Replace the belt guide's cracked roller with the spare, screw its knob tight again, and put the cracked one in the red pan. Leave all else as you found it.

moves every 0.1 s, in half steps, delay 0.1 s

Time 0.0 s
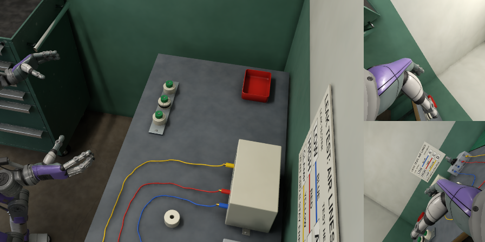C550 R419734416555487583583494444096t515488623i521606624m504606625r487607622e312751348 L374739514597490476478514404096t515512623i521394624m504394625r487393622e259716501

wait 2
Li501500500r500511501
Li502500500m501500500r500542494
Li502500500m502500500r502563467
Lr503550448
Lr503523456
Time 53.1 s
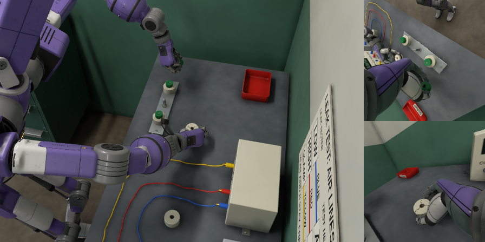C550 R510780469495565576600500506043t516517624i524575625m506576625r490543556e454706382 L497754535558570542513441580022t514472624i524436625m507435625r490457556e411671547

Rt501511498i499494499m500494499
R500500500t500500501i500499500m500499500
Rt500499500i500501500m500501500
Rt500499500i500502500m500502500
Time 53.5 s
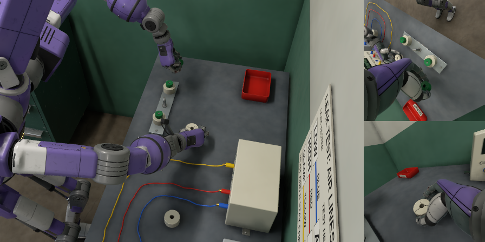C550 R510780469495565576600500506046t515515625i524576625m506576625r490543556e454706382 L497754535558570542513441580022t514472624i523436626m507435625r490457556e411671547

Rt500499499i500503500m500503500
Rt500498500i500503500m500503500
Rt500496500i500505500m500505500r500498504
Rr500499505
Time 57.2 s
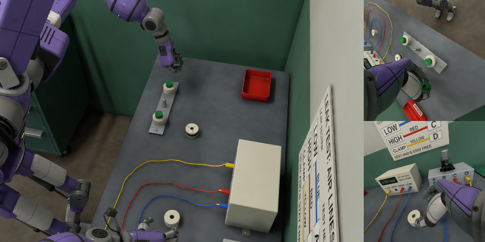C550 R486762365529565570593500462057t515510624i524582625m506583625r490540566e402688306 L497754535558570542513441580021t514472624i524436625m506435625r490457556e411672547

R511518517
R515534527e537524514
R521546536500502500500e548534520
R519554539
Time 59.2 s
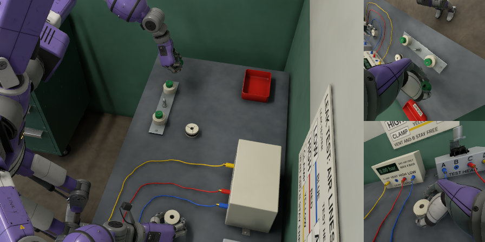C550 R493780378529565570592500462050t515514624i524578625m506580625r490540566e420700315 L497754535558570542513441580021t515472624i524436625m506435625r490457556e411671547

Rt500498500i499500500m500495500
Rt500503500i500499500m500499500
Rt501514498i499495499m500498499r500500498
Rt501521497i499491499m500493498r500500497
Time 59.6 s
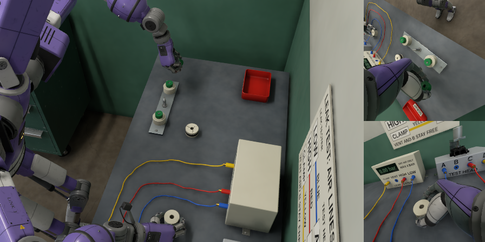C550 R493780378529565570592500462048t515513624i523576625m506575625r490540566e420700315 L497754535558570542513441580021t515472624i523436626m506436625r490457556e411671547

Rt501521496i499489498m500490497
R500492500t501521496i499488498m499488497r500500497
R500480500i499487498r500500497
R499464513500498500500t502522496i499488498
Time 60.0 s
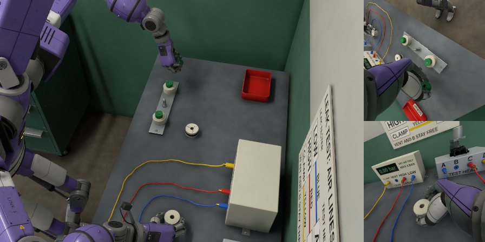C550 R493780378529565570592500462044t515517624i523575625m506576625r490540563e420699314 L497754535558570542513441580021t515472624i523436626m506436625r490457556e411671547

R500452532500494500500r500500497
R499446559500490500500
R498452585500486500500
R496462601499482502500r500501498
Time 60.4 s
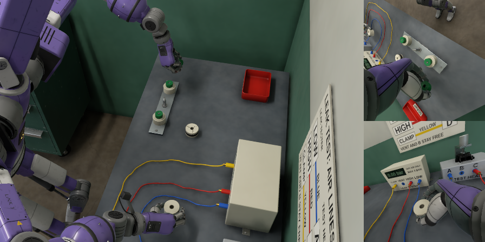C550 R493770385526565571594500465043t515516624i523575625m506575625r490540559e421693315 L497754535558570542513441580021t515472624i523436626m506436625r490457556e411671547

R495470609500482500500
R495476609500482500500e563480558
R495480609500482500500r500501499e567474571
R494482611500480500500e568466584
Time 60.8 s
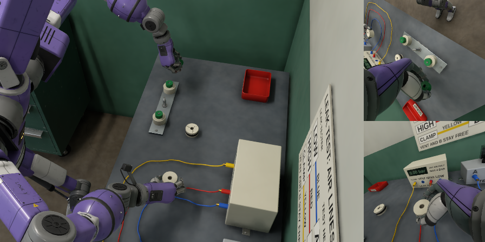C550 R491764407517565574597500478043t515516624i523575625m506575625r490541557e434688325 L497754535558570542513441580021t515472624i523436626m506436625r490457556e411671547

R494486611500482500500e566458596
R496486612500482500500r500501499e560458611
R495490609500482500500e550462616
R494490611500482500500e539468616
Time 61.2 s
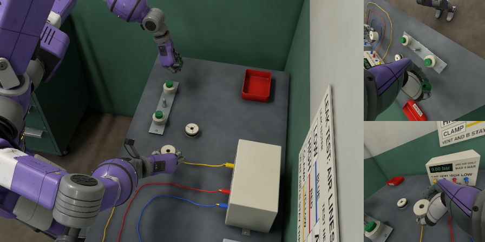C550 R489760432506565575600500491043t515516624i523575625m506575625r490542556e448680346 L497754535558570542513441580021t515472624i523436626m506436625r490457556e411671547

R493496613500482500500e529476614
R495490614500482500500e519480612
R494496611500482500500e511490605
R493500613500482500500e506500603
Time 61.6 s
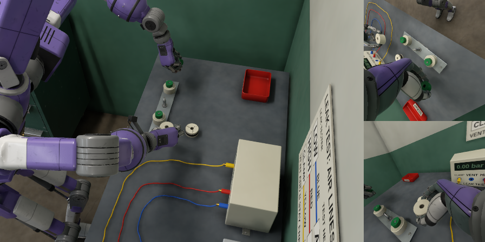C550 R487759456496565576600500505043t515516624i523575625m506575625r490543556e454674370 L497754535558569542513441580021t515472624i523436626m506436625r490457556e411671547

R494498611500482500500e500506590
R494500611500482500500e497518580
R494504611500482500500
R495508603500484500500
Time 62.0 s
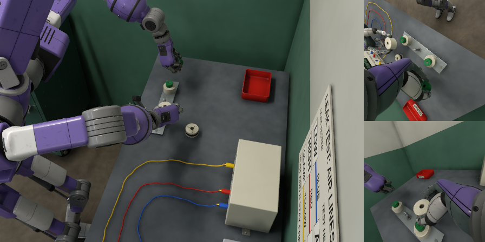C550 R485759480485565574598500519043t515516624i523575625m506575625r490543556e454676390 L497754535558569542513441580021t515472624i523436626m506436625r490457556e411671547

R497510587501486498500
R497512563501490498500
R499514536e498538521
R500512517500498500500e500526506
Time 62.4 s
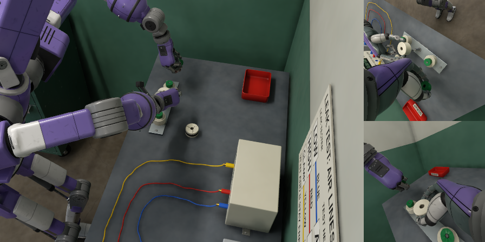C550 R484761499477565572595500530043t515516624i523575625m506575625r490543556e453684403 L497754535558570542513441580021t515472624i523436626m506436625r490457556e411671547

hold
Lt501478493i499513496m500509497
R500500500
hold
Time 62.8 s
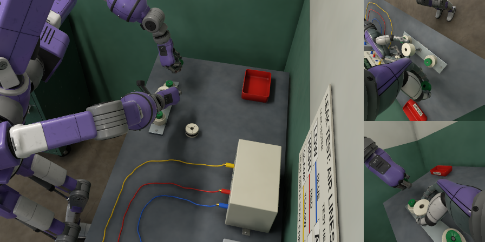C550 R483763501476565572595501531043t515516624i523575625m506575625r490543556e452687403 L497754535558570542513441580021t515472624i523436626m506436625r490457556e411671547

R502504501
R502514501
R500524500
R500530500e501538496
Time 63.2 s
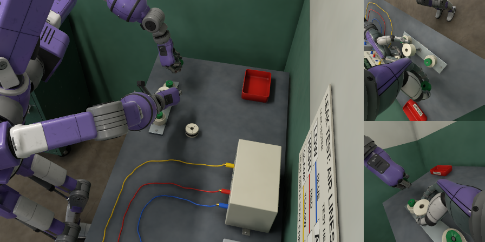C550 R484764501477565572595500531043t515516624i523575625m506575625r490543556e452689404 L497754535558570542513441580021t514472624i524436625m506435625r490457556e411671547

R500534500e501546492
R500538500
R500540500t501522496m501490498 Lt504478493m500510496
R500538500e494548493
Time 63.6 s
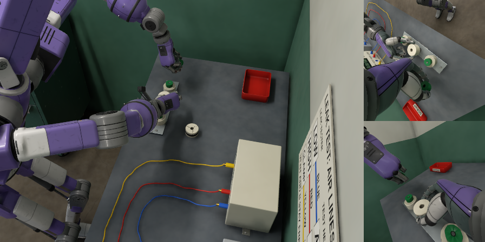C550 R484771501476565572595501531043t515516624i523575625m506575625r490543556e452697403 L497754535558570542513441580021t514472624i524436625m506435625r490457556e411671547

R500528500
R500516500
R500506500
R500504500
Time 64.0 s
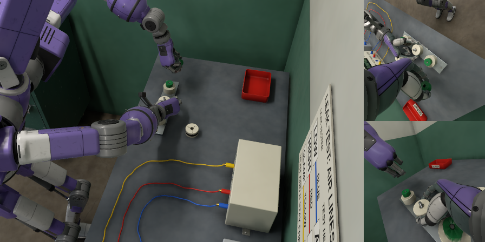C550 R484777501477565572595500531043t515516624i524574625m507575625r490543556e451704402 L497754535558570542513441580021t515472624i524436626m507435625r490457556e411671547

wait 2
Rt500512498i499495499m500495499
Rt499500500i500499500m500499500
Rt500499500i500501500m500501500
Rt500499500i500502500m500502500
Rt500499500i500503500m500503500
Rt500498500i500503500m500503500
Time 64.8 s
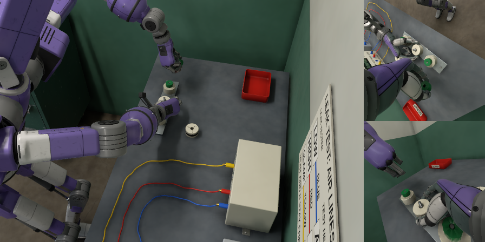C550 R484777501477565572595500531048t515513624i524576625m507577625r490543556e451705402 L497754535558570542513441580021t515472624i524436626m507435625r490457556e411671547

Rt500495500i500506500m500506500r500499504
Rt500497500m499505500r500499505
Rt500499500r500499505
Rr500499505
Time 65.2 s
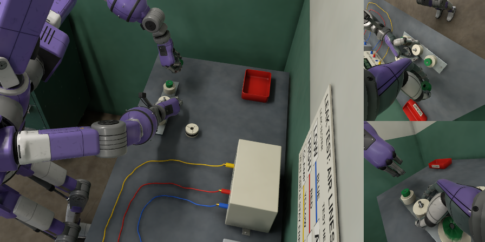C550 R484778501477565572595500531057t515510624i524582625m507582625r490542560e451705402 L497754535558570542513441580021t515472624i524436626m507435625r490457556e411671547

R500492500r500499505
R500482500r500499504
R500468500
R500456500
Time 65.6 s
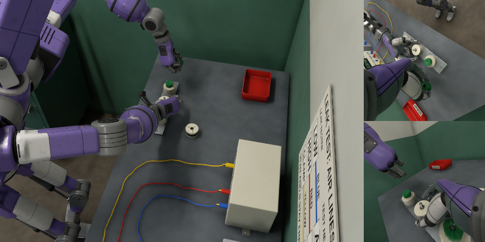C550 R484775501477565572595501530057t515510624i524582625m506583625r490541565e452703402 L497754535558570542513441580021t515472624i524436626m507435625r490457556e411671547

R500444494 Lt504478493
R501432481500500500500
R502428460 L498498495496498500500
R504436433500502500500 L496498488489494502500
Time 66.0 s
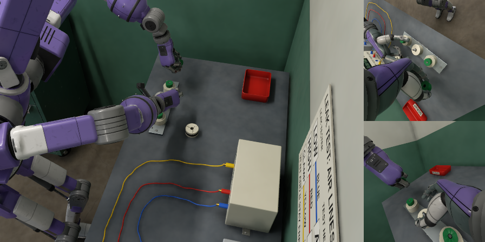C550 R484762499477565572595500530057t515510624i524582625m506583625r490540566e453689401 L497754535558570542513441580021t516472624i524436626m507436625r490457556e411671547

R505450414502502501500 L490496475478484507500
R506466401502502501500 L485494460464470510500
R504482399502502501500 L481492448454460514500
R505492397 L477496442450454517500t503476492i497514495
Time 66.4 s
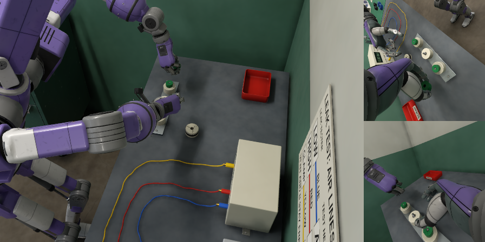C550 R485752480479565573596500528057t515510624i524582625m506583625r490540566e455677386 L494753528548580535501460591021t516472624i524436626m507436625r490457556e409673548

R505498408500502500500 L476500439454450521500t503473490i497515494m499511495
R504502422 L477504438455446523500t503472490
R503504441 L479510438458444527500i497516495
R502504460501500503500 L478518440461444528500
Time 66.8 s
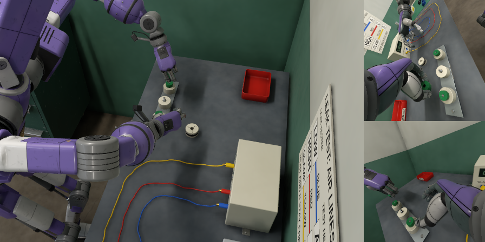C550 R486752462480565574597499526057t515510624i524582625m506583625r490540566e454676367 L488754514524595518468490594021t516472624i524436625m506436625r490457556e408674549

R502502477 L480532445468450526500
L484542458476460523500
L489544472485474516500
L494534487493488506500e514514497
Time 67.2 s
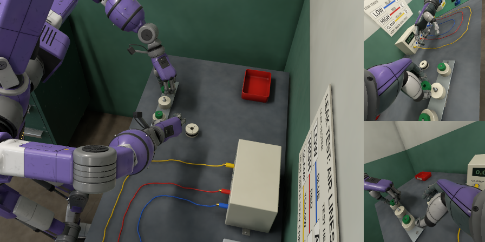C550 R487752457480564574597500526057t515510624i524582625m506583625r490540566e453677360 L484761503502600502439500580021t516472624i524436626m506436625r490457556e413672547

L497520497499496502500e506514500
Le502508501
L500500500
hold
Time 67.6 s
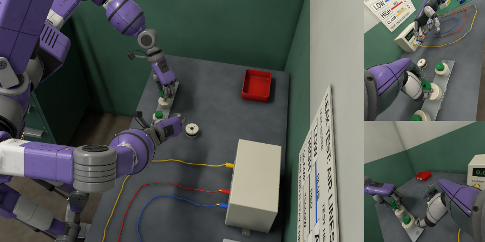C550 R487752458480564574596500526057t515510624i524582625m506583625r490540566e453677360 L483765502500600501437500577021t516472624i524436626m506436625r490457556e415674546

hold
L502508501
L502514501
L500518500t502473490
L500520500
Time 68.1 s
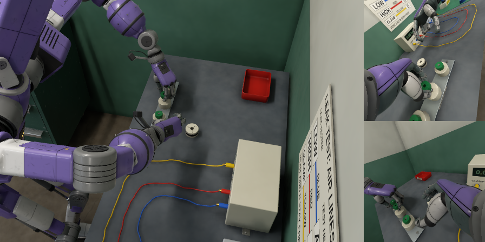C550 R487752458480564574597500526057t515510624i524582625m506583625r490540566e453677360 L483766502500600501437500577021t516472624i524436626m506436625r490457556e415675546

L500518500
L500514500
L500510500
hold
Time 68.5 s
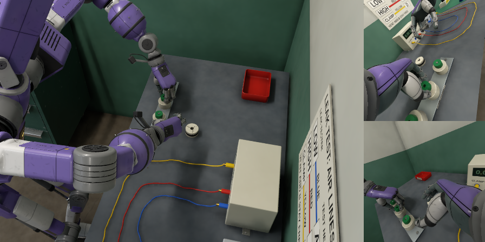C550 R487752458480564574597500526057t515510624i524582625m506583625r490540566e453677360 L483770502500600501437500577021t516472624i524436626m506436625r490457556e417677546

hold
hold
L502502501500522500500
L502502501500550500500
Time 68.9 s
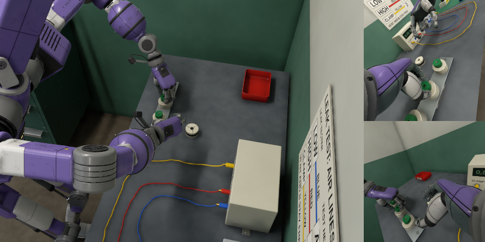C550 R486752458480564574596500526057t515510624i524582625m506583625r490540566e453677360 L483770502500600501438500579021t516472624i524436626m506436625r490457556e417677546

L502502501500578500500
L502502501500602500500t501472489m500510496
L502502501500612500500
L502502501500616500500
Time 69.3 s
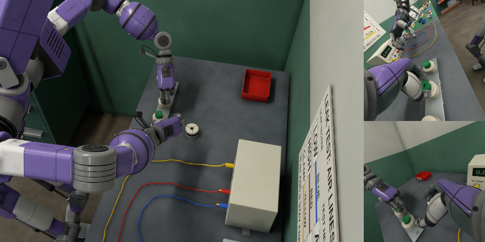C550 R487752458480564574597500526057t515510624i524582625m506583625r490540566e453677360 L483770502501600501495499600021t516472624i524436626m506436625r490457556e423683543

L501502498502614501500t500473490i498517494
L501502498502614501500e576516431
L501502498502614501500
L500502500502614501500
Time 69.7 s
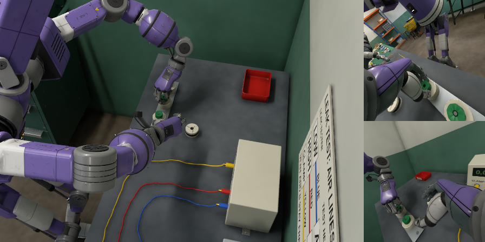C550 R487752458480564574597500526057t515510624i524582625m506583625r490540566e453677361 L483770502501600500570499571021t515471624i525436626m506436625r490457556e440685530

L501500498502614501500
L501500498502614501500
L500500500502616501500e526486461
L500500500502616501500
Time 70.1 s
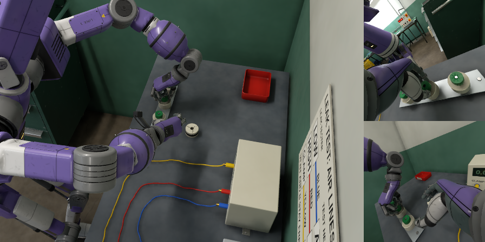C550 R487752458480564574596500526057t515510624i524582625m506583625r490540566e453677360 L483770502501600500600499496021t515471624i525436626m506435625r490457556e449684518

L500500500502614501500
L500500500502614501500e499476497
L500500500502616501500e490488515
L500500500502612501500
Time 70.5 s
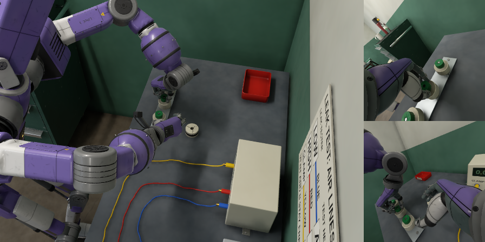C550 R487752457480564574596500526057t515510624i524582625m506583625r490540566e453677360 L483770502500600500563500422021t514471624i525437626m506435625r490457556e451679515

L500500500501612498500
L500500500500614500500e473474532
L499498502500612500500t504473490i496516494
L501498503500610500500
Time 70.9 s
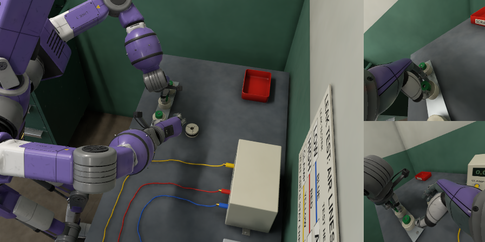C550 R487752457480564574596500526057t515510624i524582625m506583625r490540566e453677360 L483770502500600500485500401021t513471624i525437626m506435625r490457556e446674520

L501498503500612500500
L501498503500610500500e432492566
L501498503501612498500
L501498503501608498500
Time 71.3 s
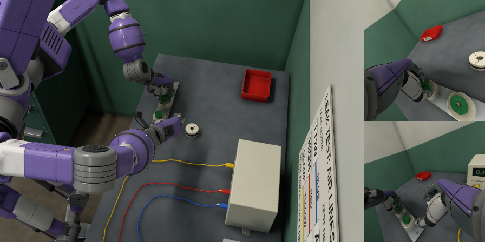C550 R487752458480564574596500526057t515510624i524582625m506583625r490540566e453677360 L483770502500600500417500444021t514472624i523436626m506436625r490457556e435670532

L501498503500594500500
L501498503500570500500e451504533
L501498503500536500500
L501498503498512499500
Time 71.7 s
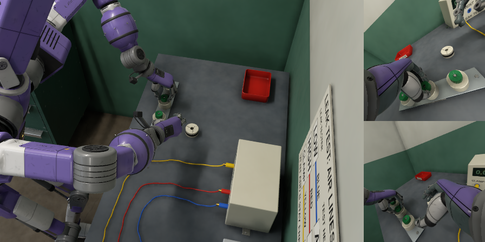C550 R487752458480564574597500526057t515510624i524582625m506583625r490540566e453677360 L483770502500600501400500503021t514472624i523436626m506436625r490457556e422670542

hold
hold
L502498501500496500500t503479493i498512496m500508497e497506503
L502498501500492500500t501493498i499504499m500503499e496512505
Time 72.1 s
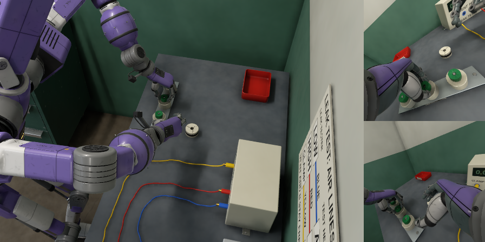C550 R487752458480564574597500526057t515510624i524582625m506583625r490540566e453677360 L483770502500600500400500505021t514472624i523436626m506436625r490457556e420670543

L504498501500478500500t500501500i500499500m500499500e497518507
L504498501500458500500t500501500i500499500m500499500
L501500503500428500500t500501500i500498500m500498500
L500500500500402500500i500497500m500497500
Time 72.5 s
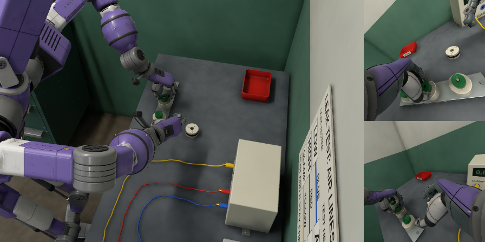C550 R487752458480564574596500526057t515510624i524582625m506583625r490540566e453677360 L483770503500600500402500482026t514476625i523435626m506435625r490457556e421674543

L501500498500390500500t501503500i500494500m500494500r500501502
L501500498502388501500t502503500r500501505
L499500497502384501500t502503500r500501505
L499502497500386500500t501501500m501499500r500501506
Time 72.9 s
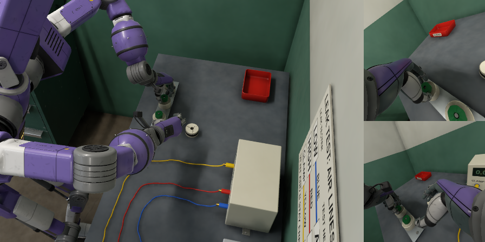C550 R487752458480564574597500526057t515510624i524582625m506583625r490540566e453677360 L483770503500600500445500416035t515479624i523429626m506429625r490458559e436675533

L501502498500388500500i501499500r500501505e548526448
L500500500502388501500t500499500r500501504
L498500499499386502500
L499500497500388500500r500500501
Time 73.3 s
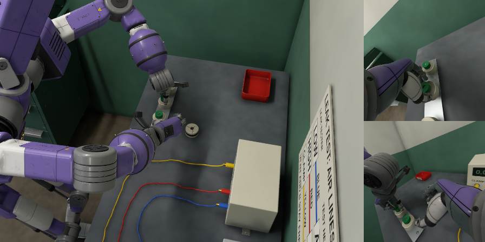C550 R487752458480564574597500526057t515510624i524582625m506583625r490540566e453677360 L483770503501600500525500403036t515479624i524428626m507428625r490460565e447679521

L500500500500386500500r500500501
L502500501500388500500
L500500500498388499500
L498502499498388499500
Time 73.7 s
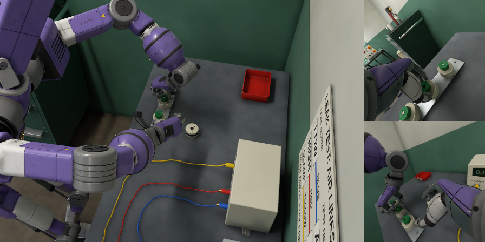C550 R487752458480564574597500526057t515510624i524582625m506583625r490540566e453677360 L483770502501600501589500454035t515478624i524428626m507428625r490460566e450684517

L500500500498388499500e483526528
L500500500498390499500
L499500502498390499500
L499500502500388500500e462490550
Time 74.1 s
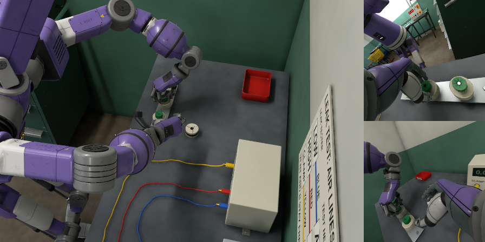C550 R487752458480564574596500526057t515510624i524582625m506583625r490540566e453677360 L483770502501600501594499535035t515478624i524428626m507428625r490460566e447688522

L499500502498386499500
L499500502499390497500
L499500502499386497500
L500500500498386499500
